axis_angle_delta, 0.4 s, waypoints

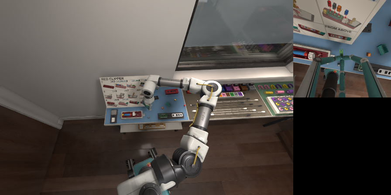R 492 -211 82, 0 -1 -100, -61 -79 0, 0, tips 0 -8 199, 5 3 200, -5 3 199. Base. Head -22 60. Camera 101 -34 1010, 46 -19 -87, -38 -92 0

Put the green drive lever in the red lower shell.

position: -0.3 5.7 -0.2; rotation: 0.01 0.01 1.00 51.3; thumb: 0.0 0.6 -0.2; index: -0.5 -0.4 -0.2; middle: 0.6 -0.5 -0.3
base: 0.0 0.0 0.0
